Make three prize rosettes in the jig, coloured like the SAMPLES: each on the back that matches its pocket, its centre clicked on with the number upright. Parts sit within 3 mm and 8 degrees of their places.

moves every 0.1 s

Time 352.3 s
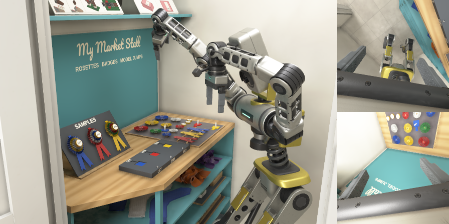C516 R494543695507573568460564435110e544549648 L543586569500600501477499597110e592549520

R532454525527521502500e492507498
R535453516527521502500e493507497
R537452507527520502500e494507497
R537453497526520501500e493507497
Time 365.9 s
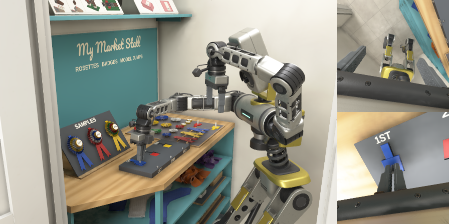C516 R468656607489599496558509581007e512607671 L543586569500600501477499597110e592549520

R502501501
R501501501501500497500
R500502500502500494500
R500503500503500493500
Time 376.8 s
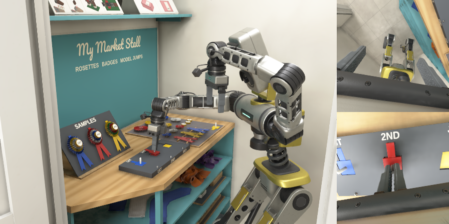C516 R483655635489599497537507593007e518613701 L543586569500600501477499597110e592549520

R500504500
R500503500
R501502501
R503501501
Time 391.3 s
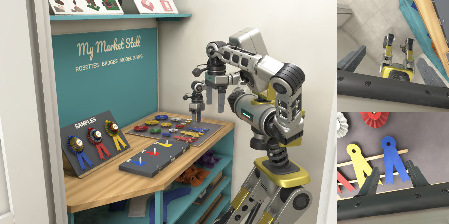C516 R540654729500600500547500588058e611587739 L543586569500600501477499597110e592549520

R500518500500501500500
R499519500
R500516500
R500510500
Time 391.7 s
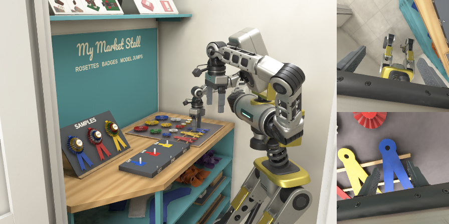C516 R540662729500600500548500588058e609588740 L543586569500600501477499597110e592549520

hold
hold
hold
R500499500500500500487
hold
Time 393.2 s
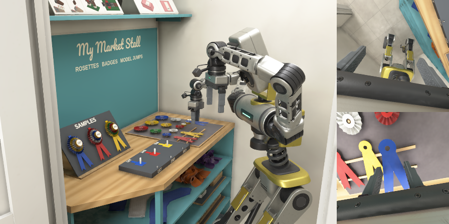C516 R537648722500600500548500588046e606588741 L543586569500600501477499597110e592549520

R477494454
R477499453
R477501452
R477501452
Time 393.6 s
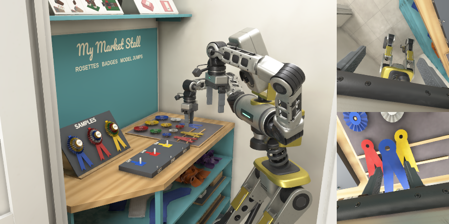C516 R526647701500600500547500588046e583595745 L543586569500600501477499597110e592549520

R477500453
R477500453
R477500452
R476500452500500500500e438529466
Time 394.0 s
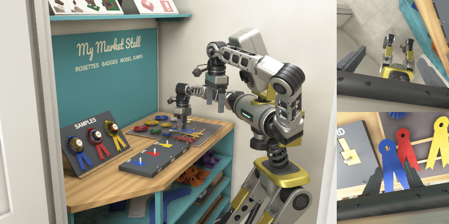C516 R516647680500600500548500588046e554611739 L543586569500600500477499597110e592549520

R477500452e446515464
R477500452e454501464
R477500452e460492464
R477500452e465486464
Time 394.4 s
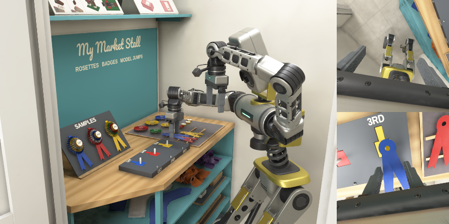C516 R505647659500600501548499588046e532613722 L543586569500600500477499597110e592549520

R477500453e469483462
R477500453e472489458
R477500452e475494455
R477501452
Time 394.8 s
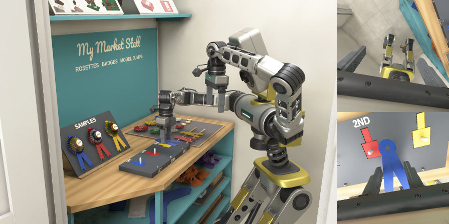C516 R495647638500600501548499588046e519608703 L543586569500600500477500597110e592549520

R477500453
R478500453
R478501453
R478501455
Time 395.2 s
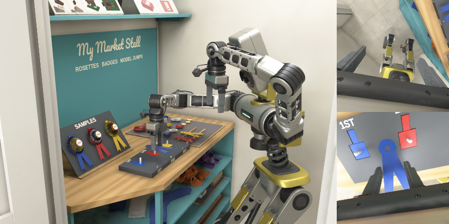C516 R485647617500600501548499588046e512606682 L543586569500600500477500597110e592549520

R481503462
R485505469
R489508480
R494510490
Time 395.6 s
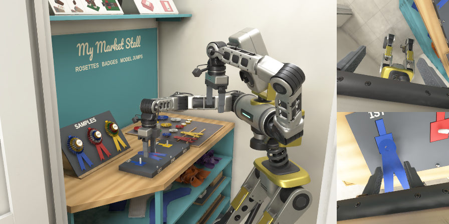C516 R478649603500600501548499588046e512605666 L543586569500600501477499597110e592549520

R498508496
hold
hold
hold
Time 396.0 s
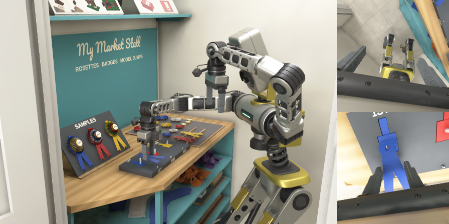C516 R477651602500600500548500588046e512606665 L543586569500600501477499597110e592549520

R500503501
R500506500
R500509500
R500510500
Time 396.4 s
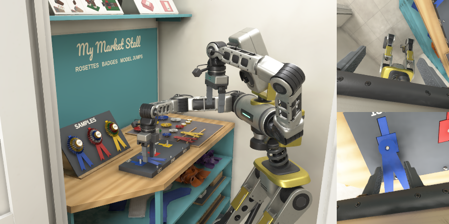C516 R477654602500600500548500588046e512608665 L543586569500600501477499597110e592549520

R500511500
R500511500
R500512500
R500512500
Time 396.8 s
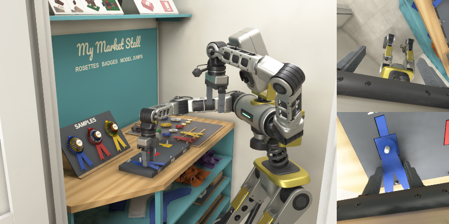C516 R477659602500600500548500588046e512610665 L543586569500600501477499597110e592549520

R500507500
hold
hold
R500500500500500500508
hold
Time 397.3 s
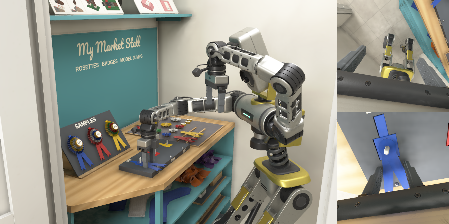C516 R477660602500600500548500588046e512611665 L543586569500600501477499597110e592549520

hold
hold
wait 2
R500491500500500500504
R501480501
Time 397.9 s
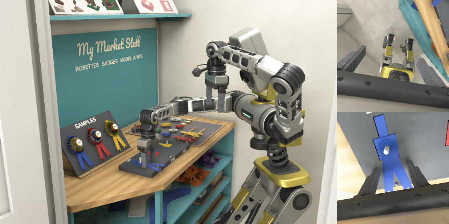C516 R477658603500600500548500588058e512610665 L543586569500600501477499597110e592549520

R504471508
R509469519
R515477533
R520489544
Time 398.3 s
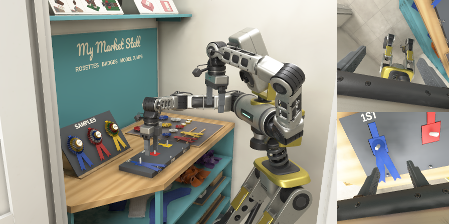C516 R481646611499600500548500588058e512606675 L543586569500600501477499597110e592549520

R522498549e508496555
R523502550e512495556
R524503550e516499553
R524504550
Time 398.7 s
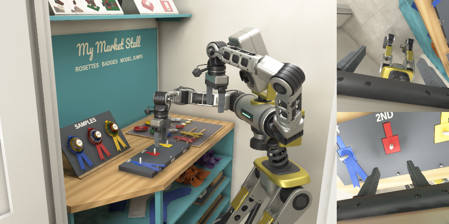C516 R492646632499600500548501588058e517605699 L543586569500600501477499597110e592549520

R524504550
R524504550
R523504550500499499500
R523504550
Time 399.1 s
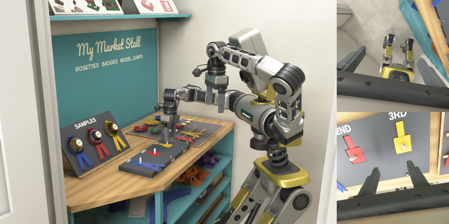C516 R502647654499600500547501588058e530606720 L543586569500600501477499597110e592549520

R524503550
R523503549
R523503548
R522504547
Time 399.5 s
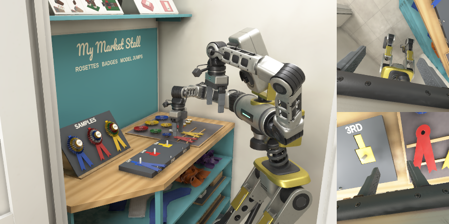C516 R513649676500600499547501588058e550606737 L543586569500600501477499597110e592549520

R519505541
R515506533
R510509521
R505510511
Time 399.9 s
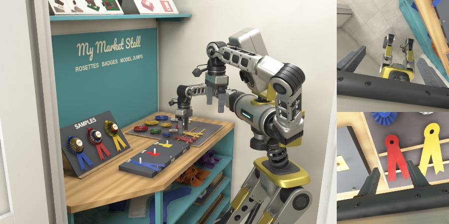C516 R520652691500600500547500588058e568605744 L543586569500600501477499597110e592549520

R502507505
hold
hold
hold
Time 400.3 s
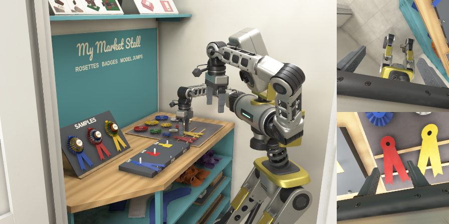C516 R520654692500600500547500588058e570605744 L543586569500600501477499597110e592549520

R499509500
R499518500500501500500
R499519500
R499516500
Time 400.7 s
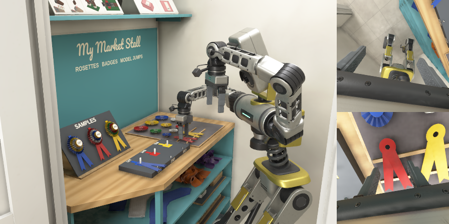C516 R520660692500600500548500588058e570605744 L543586569500600501477499597110e592549520

R500510500
hold
hold
hold
R500500500500500500487
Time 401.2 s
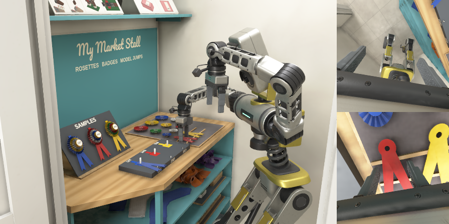C516 R520662692500600500548500588058e570605744 L543586569500600501477499597110e592549520

hold
hold
hold
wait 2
R500491500
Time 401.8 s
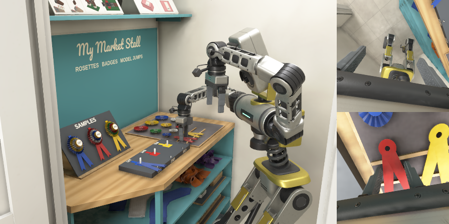C516 R520662692500600500548500588047e570605744 L543586569500600501477499597110e592549520

R500482499
R497473493
R493469485
R487475472
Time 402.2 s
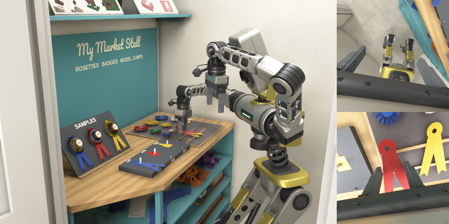C516 R518650687500600500548500588047e565605743 L543586569500600501477499597110e592549520

R483484460
R481493454
R480498453e449502469
R479500453e454500466
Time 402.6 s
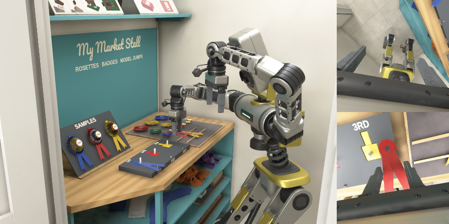C516 R509647667500600500548500588047e543607732 L543586569500600500477499597110e592549520

R479500453e458499463
R480500453
R480500454
R480500455500500501500
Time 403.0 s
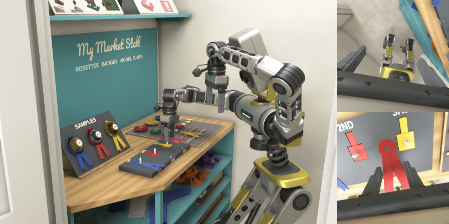C516 R500647646500600500548500588047e526607715 L543586569500600500477499597110e592549520

R481501457
R484502462
R487505470
R492508481
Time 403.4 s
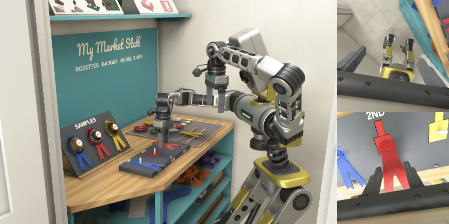C516 R493648631500600501548499588047e517607699 L543586569500600501477499597110e592549520

R496509491
R498506497
hold
R500500500
hold
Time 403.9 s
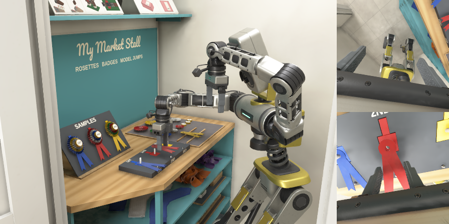C516 R492651630500600500548500588047e516608697 L543586569500600501477499597110e592549520

hold
R500503500
R500506500
R500508501
R500509500
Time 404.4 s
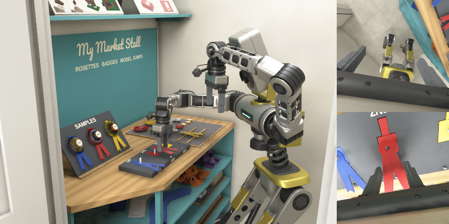C516 R492653630500600500548500588047e516609697 L543586569500600501477499597110e592549520

R500511500
R500512500
R500513500
R500512500
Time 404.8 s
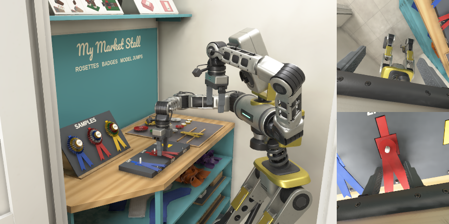C516 R492658630500600500548500588047e516611697 L543586569500600501477499597110e592549520

R500507500
hold
R500500500
hold
R500500500500500500508
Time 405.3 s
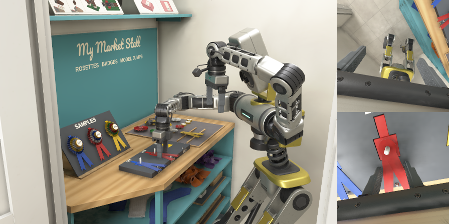C516 R492660630500600500548500588047e517612697 L543586569500600501477499597110e592549520

hold
hold
hold
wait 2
R500492500500500500504
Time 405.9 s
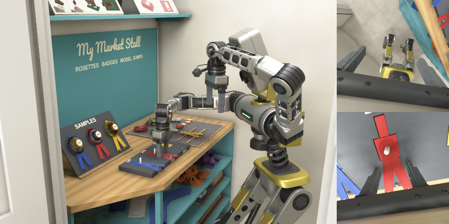C516 R492659630500600500548500588055e517612697 L543586569500600501477499597110e592549520

R501482501
R503473506
R506470514500499500500
R513476528
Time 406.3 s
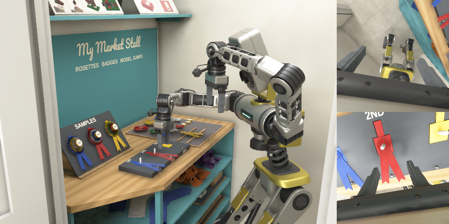C516 R494648634499600500547500588059e517608700 L543586569500600501477499597110e592549520

R518487540
R520495545500499499500
R521501546
R521503546
